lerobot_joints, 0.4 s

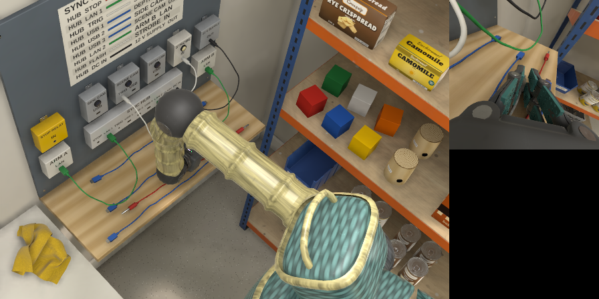R joints 103 -5 -10 97 88 52 -7, 710 -477 30, 14 -89 -44, -99 -15 0, 11. Torso joints 784. Base. Camera 41 466 1696, 30 -48 -82, -76 -65 11
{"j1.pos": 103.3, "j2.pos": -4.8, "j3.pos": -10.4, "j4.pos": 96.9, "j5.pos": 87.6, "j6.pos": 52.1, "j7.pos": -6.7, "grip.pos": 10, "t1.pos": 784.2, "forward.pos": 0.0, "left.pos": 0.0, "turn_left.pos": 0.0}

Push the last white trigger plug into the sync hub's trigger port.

{"j1.pos": 104.2, "j2.pos": -5.0, "j3.pos": -10.5, "j4.pos": 98.0, "j5.pos": 86.5, "j6.pos": 51.6, "j7.pos": -5.9, "grip.pos": 5, "t1.pos": 784.1, "forward.pos": 0.0, "left.pos": 0.0, "turn_left.pos": 0.0}
